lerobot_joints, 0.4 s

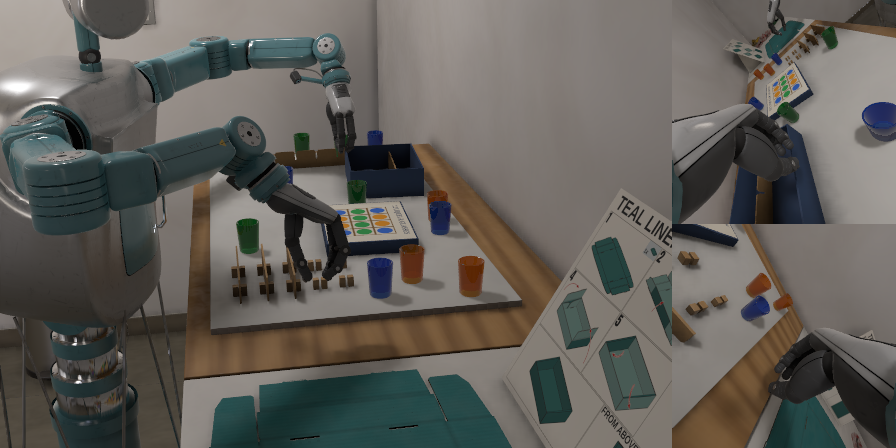R joints 109 66 -98 127 55 -74 46, 500 -292 107, 8 -28 -96, 97 26 0, 14, tips 15 32 125, 21 61 125, 4 61 125. L joints 111 76 -100 84 125 -73 -63, 485 413 113, 0 -1 -100, -40 92 -1, 14, tips 15 -32 124, 21 -61 125, 4 -61 125. Torso joints 265. Base. Camera 636 -1467 613, -8 94 -34, 100 8 -3
{"right_j1.pos": 108.8, "right_j2.pos": 66.0, "right_j3.pos": -97.9, "right_j4.pos": 126.7, "right_j5.pos": 55.4, "right_j6.pos": -74.0, "right_j7.pos": 45.8, "right_grip.pos": 15, "right_thumb_x.pos": 15.2, "right_thumb_y.pos": 31.8, "right_thumb_z.pos": 124.7, "right_index_x.pos": 21.1, "right_index_y.pos": 61.4, "right_index_z.pos": 125.3, "right_middle_x.pos": 4.2, "right_middle_y.pos": 61.2, "right_middle_z.pos": 125.1, "left_j1.pos": 110.9, "left_j2.pos": 76.1, "left_j3.pos": -100.0, "left_j4.pos": 84.3, "left_j5.pos": 125.5, "left_j6.pos": -72.8, "left_j7.pos": -63.4, "left_grip.pos": 14, "left_thumb_x.pos": 15.5, "left_thumb_y.pos": -32.3, "left_thumb_z.pos": 123.9, "left_index_x.pos": 20.9, "left_index_y.pos": -60.7, "left_index_z.pos": 125.1, "left_middle_x.pos": 3.9, "left_middle_y.pos": -61.5, "left_middle_z.pos": 125.0, "t1.pos": 265.0, "forward.pos": 0.0, "left.pos": 0.0, "turn_left.pos": 0.0}

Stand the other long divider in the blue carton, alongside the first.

{"right_j1.pos": 108.2, "right_j2.pos": 66.0, "right_j3.pos": -98.4, "right_j4.pos": 126.7, "right_j5.pos": 54.5, "right_j6.pos": -73.4, "right_j7.pos": 46.3, "right_grip.pos": 15, "right_thumb_x.pos": 15.3, "right_thumb_y.pos": 31.9, "right_thumb_z.pos": 124.8, "right_index_x.pos": 21.1, "right_index_y.pos": 61.1, "right_index_z.pos": 125.0, "right_middle_x.pos": 4.2, "right_middle_y.pos": 60.5, "right_middle_z.pos": 125.4, "left_j1.pos": 108.8, "left_j2.pos": 76.0, "left_j3.pos": -99.6, "left_j4.pos": 83.9, "left_j5.pos": 127.4, "left_j6.pos": -76.8, "left_j7.pos": -71.7, "left_grip.pos": 14, "left_thumb_x.pos": 15.4, "left_thumb_y.pos": -32.2, "left_thumb_z.pos": 123.8, "left_index_x.pos": 20.9, "left_index_y.pos": -61.4, "left_index_z.pos": 125.1, "left_middle_x.pos": 4.0, "left_middle_y.pos": -60.8, "left_middle_z.pos": 125.0, "t1.pos": 265.0, "forward.pos": 0.0, "left.pos": 0.0, "turn_left.pos": 0.0}
